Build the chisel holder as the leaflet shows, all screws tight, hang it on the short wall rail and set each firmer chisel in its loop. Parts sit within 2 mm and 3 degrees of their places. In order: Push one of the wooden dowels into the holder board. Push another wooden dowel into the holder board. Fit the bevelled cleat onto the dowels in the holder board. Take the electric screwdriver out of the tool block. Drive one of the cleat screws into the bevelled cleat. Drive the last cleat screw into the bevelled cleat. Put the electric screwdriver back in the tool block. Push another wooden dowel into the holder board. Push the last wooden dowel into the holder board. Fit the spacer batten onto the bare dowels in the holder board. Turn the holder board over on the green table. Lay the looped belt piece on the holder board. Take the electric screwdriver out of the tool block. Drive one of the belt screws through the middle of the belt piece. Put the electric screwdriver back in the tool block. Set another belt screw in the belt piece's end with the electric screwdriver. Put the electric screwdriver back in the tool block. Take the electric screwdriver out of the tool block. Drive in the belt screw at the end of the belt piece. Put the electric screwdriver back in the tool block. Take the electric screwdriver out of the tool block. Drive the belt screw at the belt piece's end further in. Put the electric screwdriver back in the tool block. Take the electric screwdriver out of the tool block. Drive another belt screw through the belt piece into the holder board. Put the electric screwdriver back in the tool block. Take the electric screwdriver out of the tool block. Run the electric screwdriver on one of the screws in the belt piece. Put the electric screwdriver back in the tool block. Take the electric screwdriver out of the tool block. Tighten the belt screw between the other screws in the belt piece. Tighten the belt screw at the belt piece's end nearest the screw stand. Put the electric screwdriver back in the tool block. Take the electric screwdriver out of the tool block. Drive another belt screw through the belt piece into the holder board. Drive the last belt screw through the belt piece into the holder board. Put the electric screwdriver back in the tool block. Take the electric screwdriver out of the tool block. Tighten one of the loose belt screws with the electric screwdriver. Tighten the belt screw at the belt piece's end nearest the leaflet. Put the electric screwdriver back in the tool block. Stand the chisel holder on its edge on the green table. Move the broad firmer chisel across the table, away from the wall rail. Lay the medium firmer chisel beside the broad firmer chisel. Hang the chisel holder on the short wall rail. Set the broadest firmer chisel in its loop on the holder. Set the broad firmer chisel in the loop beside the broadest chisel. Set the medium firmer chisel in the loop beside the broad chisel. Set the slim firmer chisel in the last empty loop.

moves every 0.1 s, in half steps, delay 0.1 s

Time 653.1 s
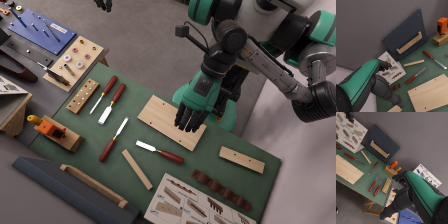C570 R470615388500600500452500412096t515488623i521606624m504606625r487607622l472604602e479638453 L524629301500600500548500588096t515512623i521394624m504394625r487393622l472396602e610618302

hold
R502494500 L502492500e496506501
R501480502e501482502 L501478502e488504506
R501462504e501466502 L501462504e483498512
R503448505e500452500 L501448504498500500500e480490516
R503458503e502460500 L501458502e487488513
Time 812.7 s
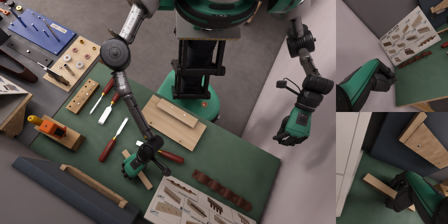C570 R481722262500600500422500438036t515521624i521572625m504572625r487573622l472575609e467639349 L613675290492597476531526591000t513450621i522451625m503451624r487449622l472447610e655672392

Rt500503500i500496500m500496500r500494500l500496500
Rt500503500i500496500m500495500r500494500l500495500
Rt500503500i500496500m500495500r500494500l500495500
Rt500503500i500496500m500495500r500494500l500495500
Rt500503500i500496500m500495500r500494500l500494500
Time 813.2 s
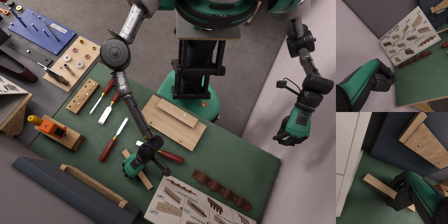C570 R481722262500600500422500438025t515525624i521566625m504564625r487564622l472568609e467639349 L613675290492597476531526591000t513450621i522451625m503451624r487449622l472447610e655672392

Rt500501500i500496500m500495500l500494500
Rt500499500i500496500m500501500r500500499l500494500
Ri500495500m500501500l501494500
Rt500502500i500499500m500499500r500498499
Rt500507499i500499499m500497499r500499500
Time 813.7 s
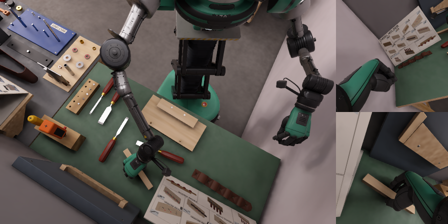C570 R481722262500600500422500438023t515524624i521561626m504562625r487561621l472559610e467639349 L613675290492597476531526591000t513450621i522451625m503451624r487449622l472447610e655672392

Rt500512498i500497499m500496499
R502494500t501513497i499495498r500499500
R500486500i499494498m500496499r501498499
R500464500t500512497i499492498m500494498l500499500
R500438502i500492498
R500438502r500499500
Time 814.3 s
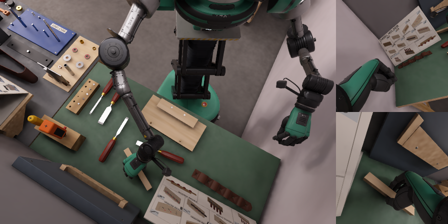C570 R481719262500600500422500438019t516527624i521562625m504561626r488560621l473557609e466637349 L613675289492597476531526591000t513450621i522451625m503451624r487449622l472447610e655672392

R500466502
R502492500500500500500
hold
hold
hold
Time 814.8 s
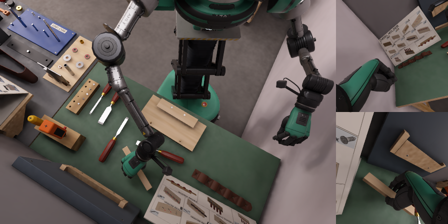C570 R481711262500600500422500438019t516526624i521561626m504560626r488560621l473556609e463634350 L613675290492597476531526591000t513450621i522451625m503451624r487449622l472447610e655672392

hold
R520488537e477486511 L461516499498512501500
R541476573 L421532496498522501500
R549472591 L400540497498526501500
R549478591500496500500 L400536497498528501500
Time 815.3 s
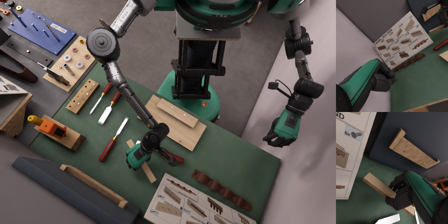C570 R487708271500600499422500438019t516526624i521561626m504560626r488560621l473556609e459632352 L602679289489596476540527588000t513450621i522451625m503451624r487449622l472447610e653674391

R550492584502486500500 L402538496497528503500
R553506572502476500500e479498518 L405536494497528503500
R552510559502468500500e487496511 L403538494497528503500
R552504551501464502500 L403538494495526503500
R553500555500464502500 L402538496495526503500
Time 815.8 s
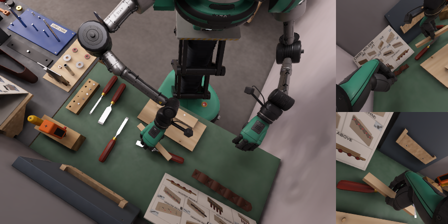C570 R500707290499600499435499424019t516526624i521561626m504560626r488560621l473556609e452631358 L576689288481596478560529574000t513450621i522451625m503451624r487449622l472447610e643677385

R555502564500466500500 L402538498497528503500
R544516557500474500500 L402536496497528503500
R530530540500484500500 L403538494497528503500
R516524520500492500500 L405538494497526503500
L411536494497524503500
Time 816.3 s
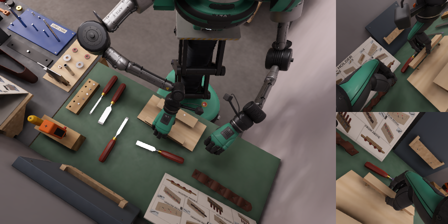C570 R511711303499600498454498411019t516526624i521561626m504560626r488560621l473556609e450633360 L551699287474595481576532556000t513450621i522451625m503451624r487449622l472447610e631677376

L443522497497516503500
L478508499
hold
hold
R500500500
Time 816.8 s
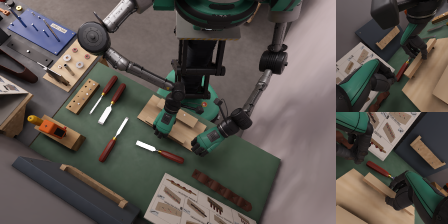C570 R511711303499600498454498411019t516526624i521561626m504560626r488560621l473556609e450633360 L541703287471594482581534548000t513450621i522451625m503451624r487449622l472447610e624677372

hold
hold
Rt498512497
hold
hold
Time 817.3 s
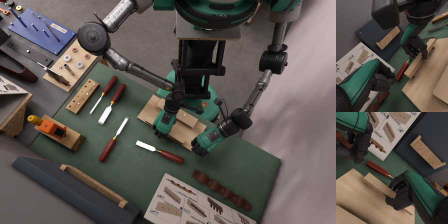C570 R511711303499600498454498411019t515526624i521561626m504560626r488560622l473556609e450633360 L541703287470594482580534549000t513450621i522451625m503451624r487449622l472447610e624677372

L502500500
L504500501
hold
hold
hold
R500506500502502500500
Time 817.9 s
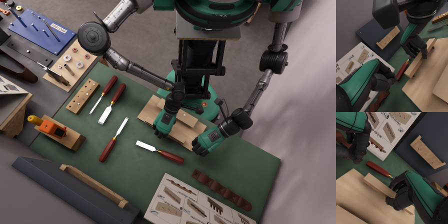C570 R511711303499600498454498411019t515526624i521561626m504560626r488560622l473556609e450633360 L541703287470594482580534549000t513450621i522451625m503451624r487449622l472447610e625677372

R500514500504504499500
hold
R500502498500502500500
L500498500
Rt500512497
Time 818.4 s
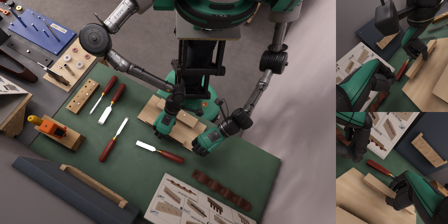C570 R511713303499600500452499412019t515526624i521561626m504560626r488560622l473556609e451634359 L541703287470594482580534549000t513450621i522451625m503451624r487449622l472447610e625677372

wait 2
R500502500e503494495
R500506500
R500508500
R501506502
R501506502
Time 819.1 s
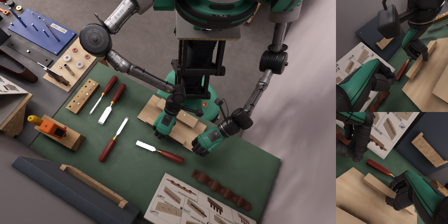C570 R511714303499600500452499412019t515526624i521561626m504560626r488560622l473556609e452634359 L541703287470594482580534549000t513450621i522451625m503451624r487449622l472447610e625677372

R500506500
L500500500
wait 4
Rt500506499i500497499m500498499
R500500500t499500500i500499500m500499500r500499500
Rt500499500i500501500m500501500r500501500l500501500
Rt500499500i500502500m500502500r500502500l500502500
Rt500498500i500502500m500503500r500503500l500503500
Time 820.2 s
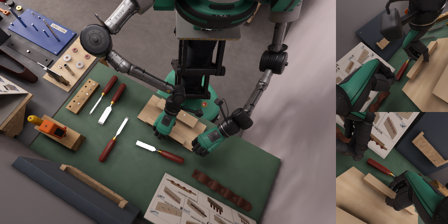C570 R511715303499600500452499412022t515524625i521562626m503561626r488560622l473557609e452634359 L541703287470594482580534549000t513450621i522451625m503451624r487449622l472447610e624677372

Rt500498500i500503500m500503500r500504500l500504500
Rt500493500i500510500m500511500r500511500l500508500
Ri500511500m500511500r500511500l500513500
R500496500t500497500r500509500
R500476500t500501500l500510500
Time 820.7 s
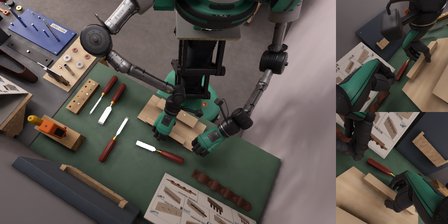C570 R511715303499600500452499412040t515518625i521573626m503573626r488573622l473569610e452634359 L541703287470594482580534549000t513450621i522451625m503451624r487449622l472447610e624677372

R500456502
R500464502
hold
hold
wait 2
R499492506t500504500i500496500m501496500r500497500l500499500
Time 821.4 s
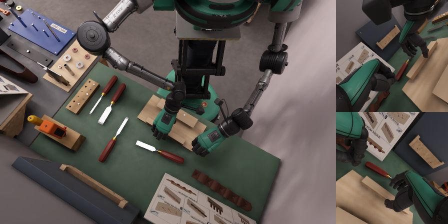C570 R511709303499600500452499412040t515519625i521575626m503574626r488575622l473576610e450632359 L541703287470594482580534549000t513450621i522451625m503451624r487449622l472447610e624677372

R498486510t500507500i500494500m501494500r500495500l500497500
R496488507i500494500m500494500r500495500
Rt500505500i500494500m500494500r500495500l500496500
Rt500505500i500494500m500494500r500495500l500496500
Rt500505500i500494500m500494500r500495500l500496500
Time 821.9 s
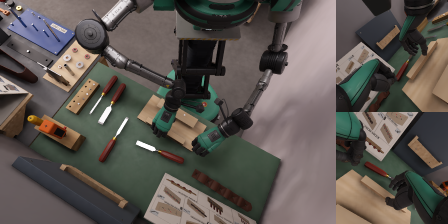C570 R511707304499600500452499412026t515526625i521568626m504567626r488569622l473573610e449631360 L541703287470594482580534549000t513450621i522451625m503451624r487449622l472447610e624677372

Rt500505500i500493500m500494500r500495500l500495500
Rt500504500i500493500m500494500r500495500l500495500
Rt500505500i500493500m500494500r500495500l500494500
Rt500505500i500493500m500494500r500495500l500494500
Rt500505499i500493499m500494499r500495500l500494500
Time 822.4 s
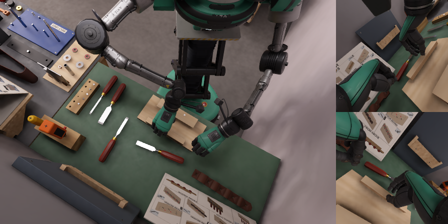C570 R511707304499600500452499412009t515533625i521557626m504558626r488561622l472565610e449631360 L541703287470594482580534549000t513450621i522451625m503451624r487449622l472447610e624677372

Rt500505500i500495499m500495499r500495500l500494500
Rt500504500r500495500l500494500
R500502500t500504500r500495500l500494500
R500514500t500504499i500497499m500499500r500496500
R500528502t502516493i499491496m500495498
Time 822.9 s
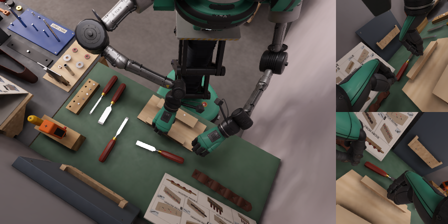C570 R511708304499600500452499412000t515540625i521551626m504551625r488553622l472555610e449631360 L541703287470594482580534549000t513450621i522451625m503451624r487449622l472447610e624677372

R502530500t504530485i498483492m501492496
R502524500t506538476i497477488m501489494
R502520500t506535479i497478489m501491495l500499500
R501526502t507534479e507504496
R501532502t506530483i497481490r500496500l500496499
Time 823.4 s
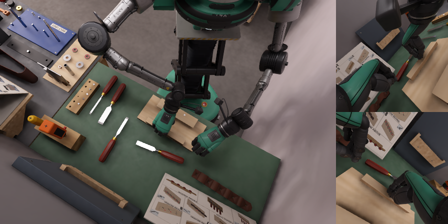C570 R511712304499600499452498412000t514546622i522549625m505549625r488551622l472553610e450634360 L541703287470594482580534549000t513450621i522451625m503451624r487449622l472447610e624677372

R501538502t505526486i497484492m498493496
R501544502t504521490i498487494m498494497
R503546503t503516493i498490496m499496498
R503546505i499491496l501501500
Rt504510496i500494497m500498499l501500500
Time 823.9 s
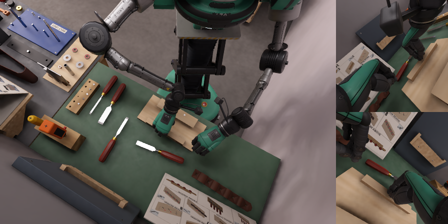C570 R511714304499600497452497412000t512545622i520547624m504549624r488547622l472549609e451634359 L541703287470594482580535548000t513450621i522451625m503451624r487449622l472447610e624676372

Rt503505499i500497499m500499500
Rt503503499i499498499
hold
hold
hold
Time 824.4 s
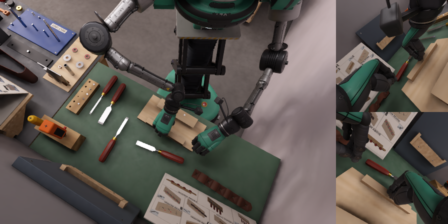C570 R511714304499600497452497412000t512544622i521547624m504549624r488547622l473549609e451634359 L541703287470594482580535548000t513450621i522451625m503451624r487449622l472447610e624676372

R501514506t504503500
R501484506
R500460502m500499500
R499438498t502505499r500504500l500504500e489470502
R500434502t502506498e489468502
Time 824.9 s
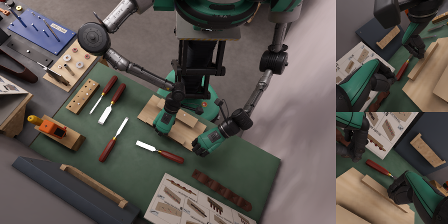C570 R511710304499600500452499412000t513543623i521550625m504549625r488547622l473549609e450633360 L541704286470594483580534549000t513450621i522451625m503451624r487449622l472447610e624677372

R501440504t503507498i499494498m500498499
R501464502t503508497
Rt503509497i499493497
R500500498t503510496i500492496m501497498
Rt503511496i500491497
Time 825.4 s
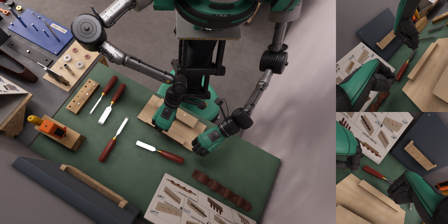C570 R511699304499600500452499412000t513545623i521551626m503550625r488551622l473553609e448628361 L541703287470594482580534549000t513450621i522451625m503451624r487449622l472447610e624677372

Rt503512496i499491497
Rt503512495i498490496m500496498
Ri498491496
Rt503511495
Rt504515493i499489495m501495497
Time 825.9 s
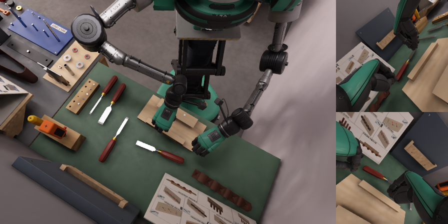C570 R511699304499600500452499412000t513546623i521551626m503550625r488551622l473553609e448628361 L541703287470594482580534549000t513450621i522451625m503451624r487449622l472447610e624677372

Rt504516493i499488495 B498501496
Rt504517492m501494497 B493502486
Rt504518492i498487494 B485504471
Rt504518491 B478506456
Rt504519491i497487494 B472509444
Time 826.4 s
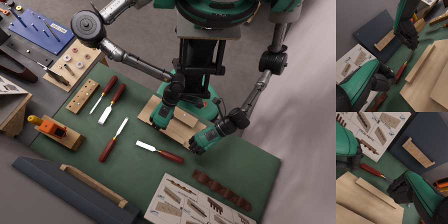C570 R507699308499600500449500414000t514547622i523550625m504550625r488551622l473553609e447628368 L537704289470594484582534545000t513450621i522451625m503451624r487449622l472447610e623677372

Rt504519490i496487494m501493496 B468510435
R501498502t504520490 B465511428
Rt505521489i496486494m501492496 B463512425
Rt504522489 B463512425
Rt505522488i496485493 B465511428
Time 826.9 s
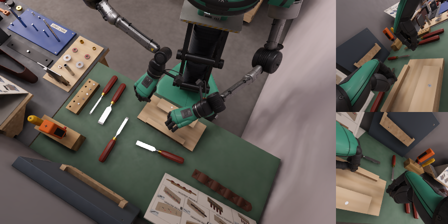C570 R489699340499600500430499429000t514549622i523549625m504550625r488551622l473553609e444628412 L513703315467594491591534525000t513450621i522451625m503451624r487449622l472447610e617677374

Rt506521488 B468510434
Rt505517492i499487494m501493496 B472509444
Rt505518491i497488494m501492496 B478506456
Rt505524487i496485493m501491495 B485504470
Rt505522487i496486493 B493502485
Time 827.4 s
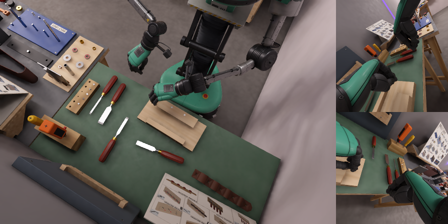C570 R480699373499600500416499446000t514549621i523548625m504551625r488551622l473553609e451628452 L498703343466594498594534504000t513450621i522451625m503451624r487449622l472447610e612677378

Rt506521488
Rt506520489m501491495
Rt506524486i497485492m501490495
Rt506525484i497484491m501489494
Rt506526484
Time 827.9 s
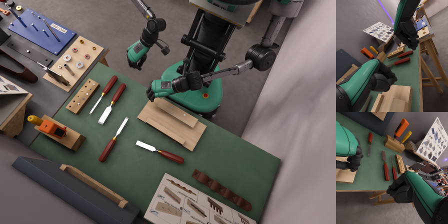C570 R479699376499600501415499448000t513550621i522547624m503551625r488551622l473553609e453628457 L496704345466594500594534502000t513450621i522451625m503451624r487449622l472447610e611677378

Rt507526484
hold
Rt507524485
hold
hold
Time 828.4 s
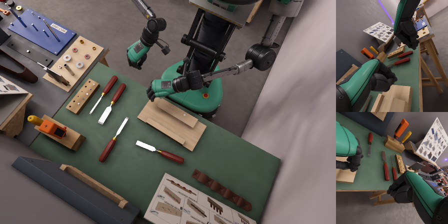C570 R479699376499600501415499448000t512551620i521547624m501551625r488551622l473553609e453628457 L496703346466594500594534502000t513450621i522451625m503451624r487449622l472447610e611677378

Lt507472483i498513494m502510495
Lt517470483i500494501m500498501r499497501
Lt530465479i504456502m498465508r497477505l495491501
Lt538460471i506428486m500422497r495445500l486468499
Lt533466466i506428469m500414481r495421481l485450490
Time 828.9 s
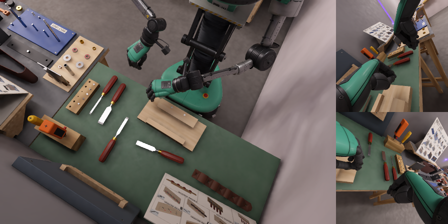C570 R479699376499600501415499448000t512551620i521547624m501551625r488551622l473553609e453628457 L496703346466594500594534502000t524437617i523429629m504440629r486442624l471445610e611677378

Lt515475468i502453471m501441474r498434472l493447478
Lt506485478i500481483m500472478
Lt498492491i498498497m500490490r501491491l501485488
Lt499504503i494517515m500512508r501505504l500495495
Lt496519512i490548528m499562521r502541519l501512509
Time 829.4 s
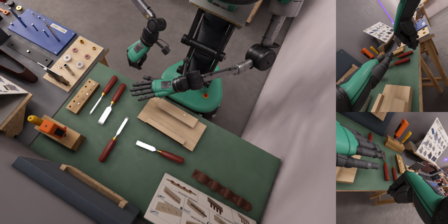C570 R479699376499600501415499448000t512551620i521547624m501551625r488551622l473553609e453628457 L496703346466594500594534502028t558397574i526358599m504349605r482357600l459382590e611677378

Lt486533513i492577524m501597493r505585504l509551514
Lt470541504i496569510m502583457r507589466l517576488
Lt465543495i500541499m502541452r506554451l515560461
Lt467543494m501509475l513525463
Lt470542491i501509498
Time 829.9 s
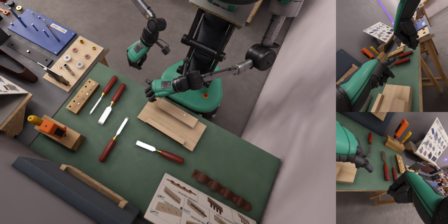C570 R479699376499600501415499448000t512551620i521547624m501551625r488551622l473553609e453628457 L496703346466594500594534502000t552413590i515438628m505455582r490458581l474458580e611677378

Lt471541490m500500498r500500494l501501494
Rt508522487i499492496m503493496 Lt473540490m500500498r500500495l500500496
Rt518523488i501512503m502501501r500503501 Lt486542485l500499497
Rt532530482i504548503m499530508r497522504l495509502 Lt490529496i500501500r500500499
Rt541536473i505578486m498571498r495560499l488532500 Lt492513498i500499501l500500499
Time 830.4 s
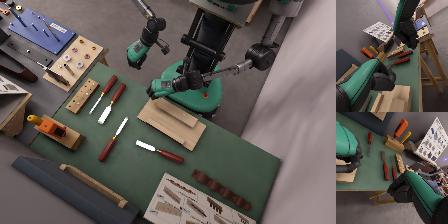C570 R479699376499600501415499448000t513553620i521551625m502553626r488552622l473553609e453628457 L496703346466594500594534502000t530441583i517453624m506456574r490460566l478461560e611677378

Rt539535466i504572474m501586480r496575485l486553489 Li500500501
Rt515527466i501543475m504563473r498564473l492553478 Lt497503499i500502500
Rt506516477m504532477r500531481l498534479 Lt498502499i500502499
Rt499509488i499502498m502510491l500514488 Li500503499
Rt499497503i495483514m500488509r501496503l501504496
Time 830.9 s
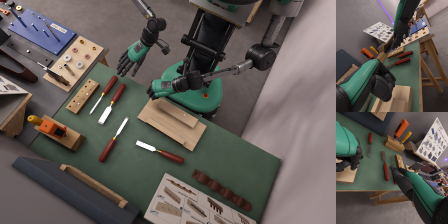C570 R479699376499600501415499448028t559601576i526639602m504648607r482639604l459616592e453628457 L496703346466594500594534502000t521455581i517450625m506456574r490460566l478461560e611677378

Rt496481513i491452525m499443522r502467516l502488509 Li500502500
Rt486466515i492426521m500405496r505420506l509450515 Li500501500
Rt474457505i497430507m502415462r506411466l516424490
Rt472462494i500458497m504456450r505442447l514438461
Rt480476493m502489470l513474459
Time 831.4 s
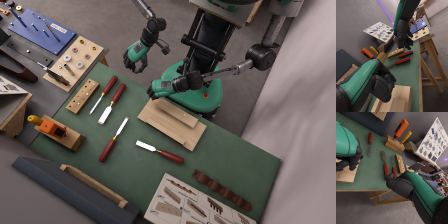C570 R479699376499600501415499448000t543571588i516566629m504554604r488557607l465564601e453628457 L496703346466594500594534502000t521456580i517453624m506456574r490460566l478461560e611677378

Rt488486498i500493498m500499490r501499485
Rt496497498l501500494
R502502492496496499500t498498499i501495499m500500499 L512500493502494500500
R509506471486484497500t499498499i500499500 L546502472508482502500
R513512454479474495500t499499499 L574504454512472501500
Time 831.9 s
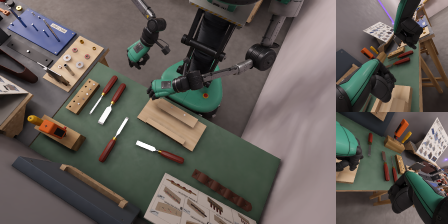C570 R479699376499600500415499447000t522546582i517547624m506544575r490540566l478538560e453628457 L497703345466594500594534503000t521456580i517452624m506456574r490460566l478461560e612677378

R517514446475470492500 L584504446514468501500
R517514444475468492500i500501500 L584502448514466501500
R515514446475468492500 L584502448514466501500
R513514445473468492500 L584502446514466501500
R513514443473470492500 L584502446514466501500
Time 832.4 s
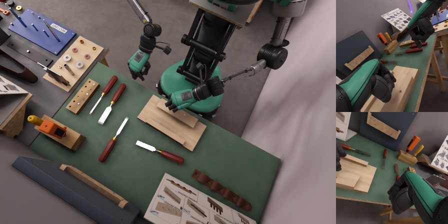C570 R483703361508598481431491428000t521544581i518546624m506544574r490540566l478538560e453631458 L517704332464593501588533533000t521456580i517452624m506456574r490460566l478461560e627679382

R514522448475472494500i500502501 L584502446512468501500
R511542460481478495500e509526486 L585504444514468501500
R508550473486484497500 L585502444514466501500
R503530486 L584502446514466501500
R501510496 L584502446512466501500e525498516
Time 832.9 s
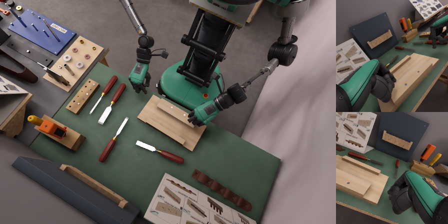C570 R486711349518592466448480417000t521544581i518548625m506544574r490540566l478538560e455637456 L540705317462593502573529562000t521456580i517452624m506456574r490460566l478461560e639679385

R500500500498500500500 L582504447512466501500
L574512454512470501500
L553534467510480500500
L531544481506488499500
L512530493
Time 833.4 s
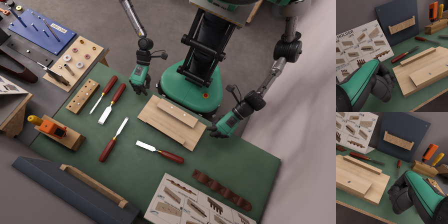C570 R486712349519592465449479417000t521544581i518548625m506544574r490540566l478538560e455638455 L559708305460592502553521582000t521456580i517452624m506456574r490460566l478461560e644679388

L502508499498498500500
hold
hold
hold
hold
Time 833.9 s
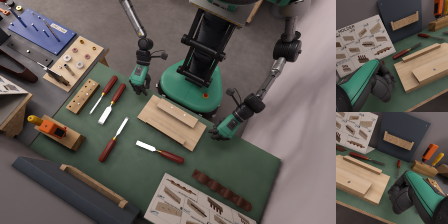C570 R486712349519592465449479417000t521544581i518548625m506544574r490540566l478538560e455638456 L560712304461592501551521583000t521456580i517452624m506456574r490460566l478461560e644679389

hold
hold
L498498500
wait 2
L500500502
hold
R502510500 L498510501
R505534497 L494536499
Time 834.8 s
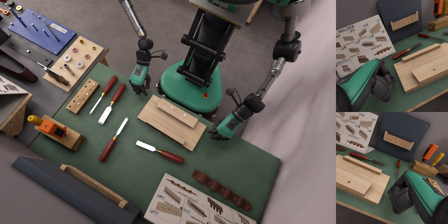C570 R486712349519592465449479417000t521544581i518548625m506544574r490540566l478538560e455638455 L560712304461592501551521583000t521456580i517452624m506456574r490460566l478461560e644679389

R507550496 L492552500
R505540497 L494540501
R500524498 L498524500
R500516500500500500500 L500516502500500500500
R502514500 L500512502
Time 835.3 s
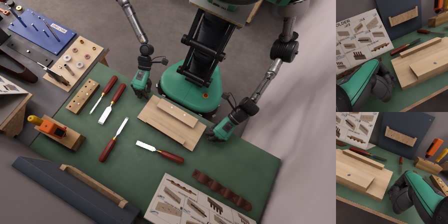C570 R487721348519592465449479417000t521544581i518548625m506544574r490540566l478538560e458643454 L559721304461592501551521583000t521456580i517452624m506456574r490460566l478461560e642680390

hold
L498500500
L500500500
hold
hold
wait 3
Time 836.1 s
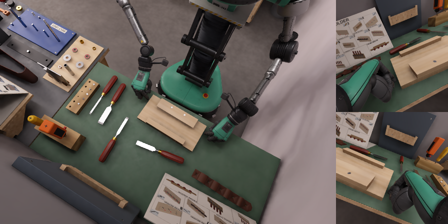C570 R487723348519592465449479417000t521544581i518548625m506544574r490540566l478538560e458644453 L559722304461592501551521583000t521456580i517452624m506456574r490460566l478461560e641680390

R500500502
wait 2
R500498500
hold
R507498497 L495500503
R514500493 L488498507
R514500491 L486498509
R510498492e503498486 L488500507
R512498494e503496488 L490500508
